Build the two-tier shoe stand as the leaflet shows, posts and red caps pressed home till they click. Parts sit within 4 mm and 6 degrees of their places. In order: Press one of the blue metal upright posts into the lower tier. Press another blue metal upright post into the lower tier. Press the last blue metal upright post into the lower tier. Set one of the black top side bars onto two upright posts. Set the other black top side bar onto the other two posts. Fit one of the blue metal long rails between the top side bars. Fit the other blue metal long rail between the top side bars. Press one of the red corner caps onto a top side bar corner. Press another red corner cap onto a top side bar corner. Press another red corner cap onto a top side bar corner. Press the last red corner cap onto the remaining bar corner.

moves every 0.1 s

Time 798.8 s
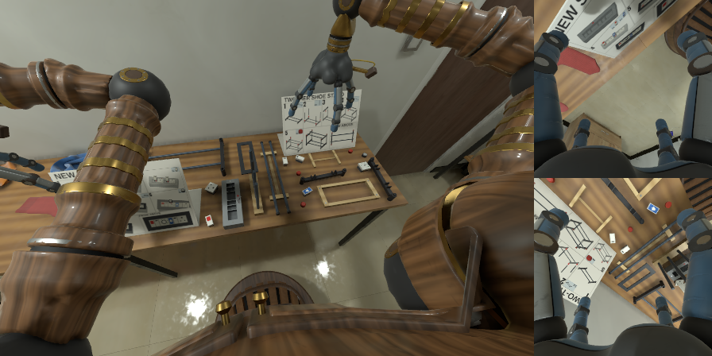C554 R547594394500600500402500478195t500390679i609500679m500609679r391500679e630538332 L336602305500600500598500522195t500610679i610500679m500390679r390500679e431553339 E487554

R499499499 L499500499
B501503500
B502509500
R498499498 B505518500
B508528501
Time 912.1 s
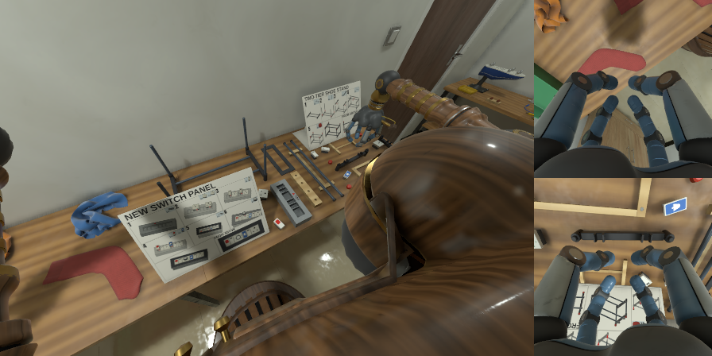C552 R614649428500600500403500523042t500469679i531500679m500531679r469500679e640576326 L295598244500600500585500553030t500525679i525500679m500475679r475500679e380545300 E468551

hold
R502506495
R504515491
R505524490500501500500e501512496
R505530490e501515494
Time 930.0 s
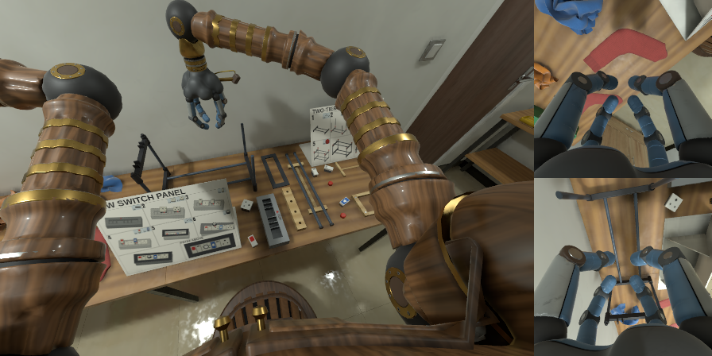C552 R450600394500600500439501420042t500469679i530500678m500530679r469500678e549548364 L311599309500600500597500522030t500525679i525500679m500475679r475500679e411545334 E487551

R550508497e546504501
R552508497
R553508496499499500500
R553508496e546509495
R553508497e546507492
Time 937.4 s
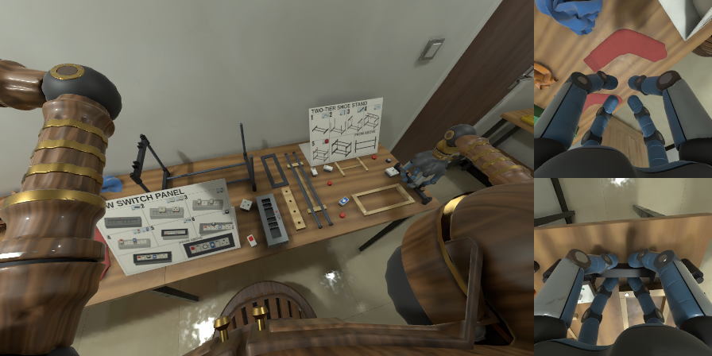C552 R678679383500600500443500418029t500476679i524500679m499524680r475500680e659595281 L310598309500600500597500522030t500525679i525500679m500475679r475500679e409545334 E487551

Rt500504497i493501496m501493496r507500496
Rt500506496i491501494m501489494r510499494
Rm501491495
Ri492502496r508498496
Ri493502497m502492496
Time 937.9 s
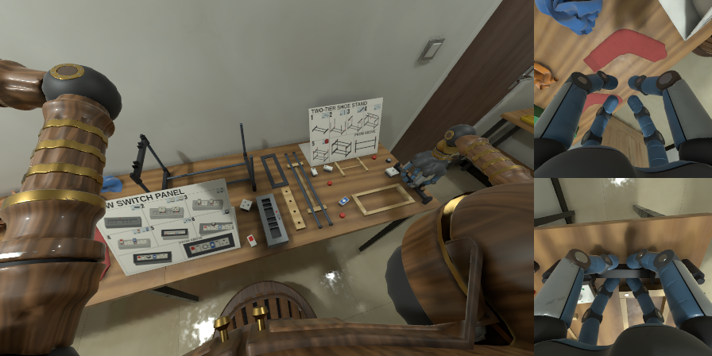C552 R678679383500600500443500418025t500477678i522499677m499522678r477501678e659595281 L310598309500600500597500522030t500525679i525500679m500475679r475500679e409545334 E487551

hold
Ri493503497r508497497
hold
R499493499
R499486499
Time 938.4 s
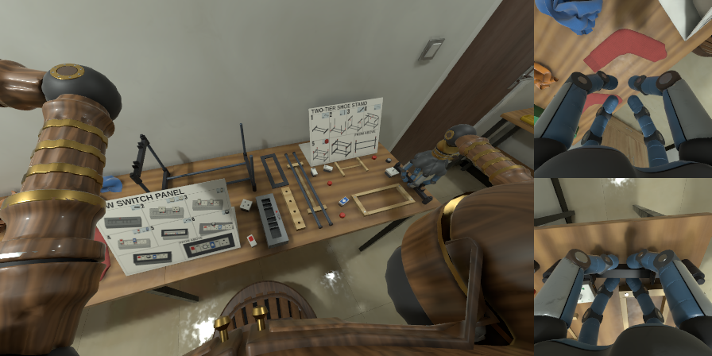C552 R678678383500600500443500418025t500477678i523499678m499522678r477501678e659595281 L310598309500600500597500522030t500525679i525500679m500475679r475500679e409545334 E487551

R495477500m503493497r507496496e503486503
R489471501
R478468501
R466469502
R457471503500499500500
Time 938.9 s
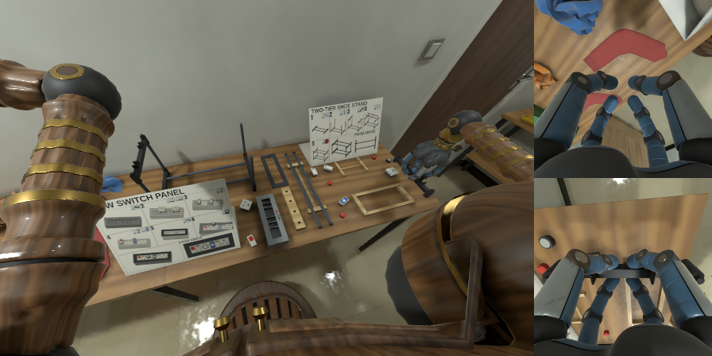C552 R669663384500600500443500418025t500477678i523499678m499522678r477501678e661588279 L310598309500600500597500522030t500525679i525500679m500475679r475500679e409545334 E487551

R452475504i493504496m504493496r507495496e500490507
R450479504
R449480504
R448481503499499501500
R448482503e496494517
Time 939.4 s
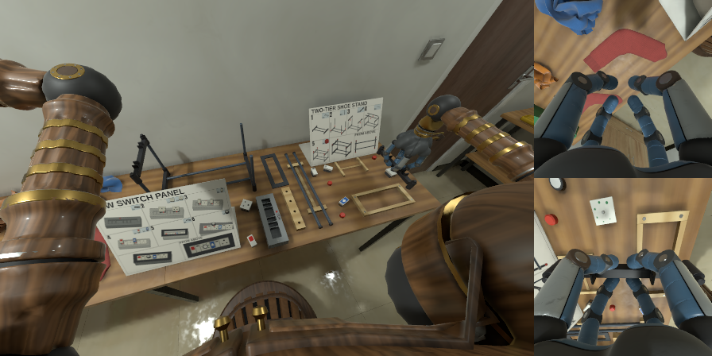C552 R642652387501600500445501417025t500477678i523499677m499522677r477501677e661585283 L310598309500600500597500522030t500525679i525500679m500475679r475500679e409545334 E487551

R448483504500499501500e495493520
R447483504t500506497i493504497m505493497r507494497e493495524
R447483503e492496525
R448483503e491496526
R448484503499499501500e489493530
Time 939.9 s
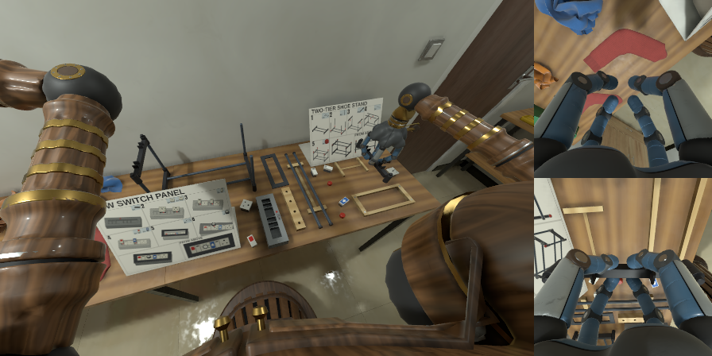C552 R614643389501600501445501416026t500477678i523499677m499522678r477500678e658581294 L310599309500600500597500522030t500525679i525500679m500475679r475500679e409546334 E487551

R448484504
R448483504500499501500
R448483503
R448484503500499500500e482492534
R448484503e481489534
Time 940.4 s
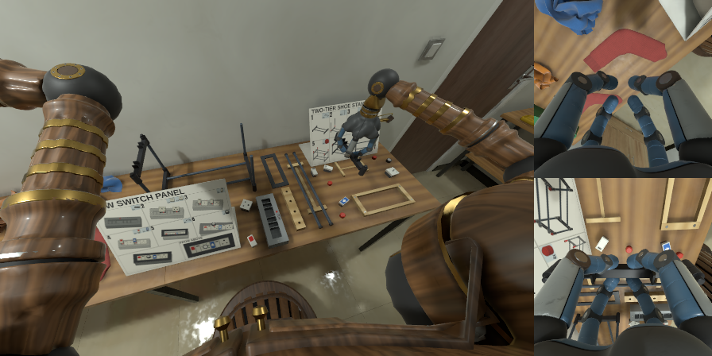C552 R585635392500600500447500415026t500477678i523499677m499522678r477500678e650577311 L310599309500600500597500522030t500525679i525500679m500475679r475500679e409545334 E487551

R448483503e478492535
R448484503500499501500i493505497m505493497e475492536
R448484503
R448483503
R448483503500499500500
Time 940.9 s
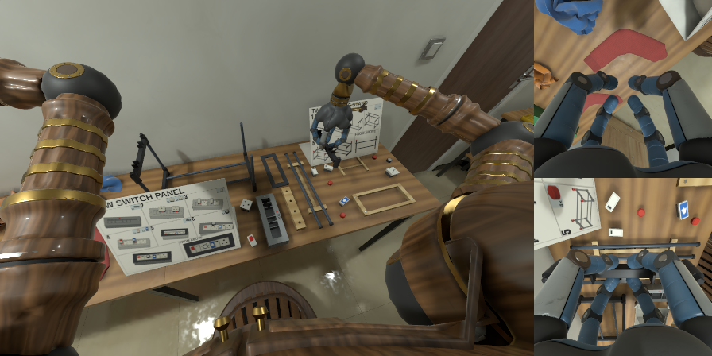C552 R557625394500600500447500415026t500477678i523499678m499522678r477500678e637571329 L311598309500600500597500522030t500525679i525500679m500475679r475500679e409545334 E487551

R448484503e466490534
R448483504e465483532 Le501500501
R448483503500499501500e464469529
R449484503e464472526
R449483503i493505497m506493497e460483526
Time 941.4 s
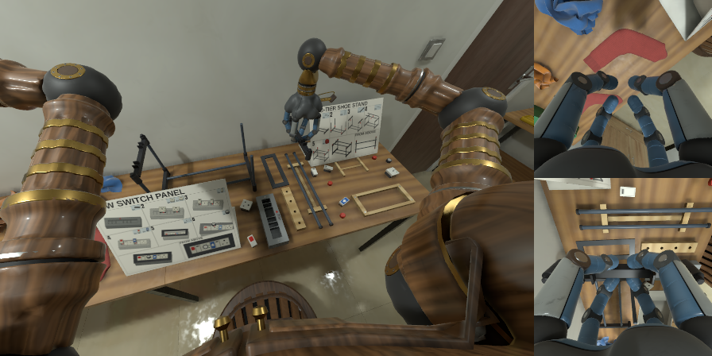C552 R528617396500600500449500414026t500477678i523499678m499522678r477500678e618560346 L311599309500600500597500522030t500525679i525500679m500475679r475500679e410545334 E487551

R448484503e458490525
R448485503501499501500e455492524
R449486504e453491522
R449486503500499500500e451492520
R448488503e451493517
